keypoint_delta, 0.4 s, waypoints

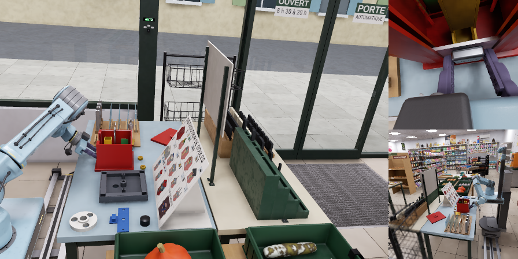R -383 775 1368, 78 61 14, 17 0 -99, 40. Base. Camera 1625, 4 42 91, 100 -9 0

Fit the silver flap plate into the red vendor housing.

R493492499496501515501501488 B500500500
